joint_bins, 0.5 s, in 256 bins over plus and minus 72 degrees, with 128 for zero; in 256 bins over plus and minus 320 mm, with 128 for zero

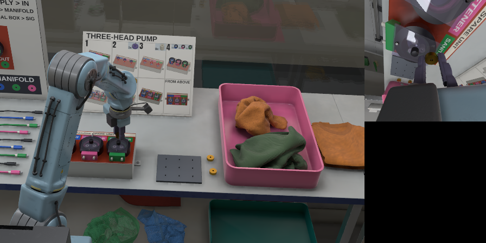R joints 29 22 9 112 -19 55 -160, 475 -168 118, 0 0 -100, 80 60 0, 23. Torso joints 471. Camera -809 -322 1177, 79 -3 -61, 1 -100 5

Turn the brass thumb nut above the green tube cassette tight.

109 127 107 130 139 127 220 1 128
